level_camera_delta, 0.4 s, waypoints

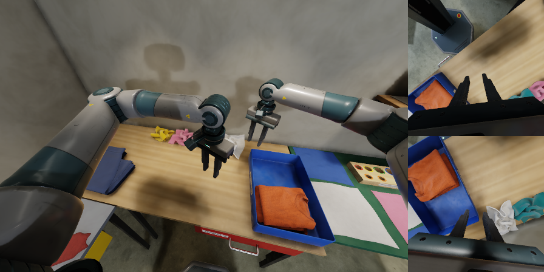R 250 460 494, 0 100 0, -71 0 70, 41. L 26 440 308, 0 100 0, -77 -1 64, 38. Base. Camera 678, 0 65 76, 100 0 0

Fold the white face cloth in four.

R498500501 L498500501500500500500 B531589501
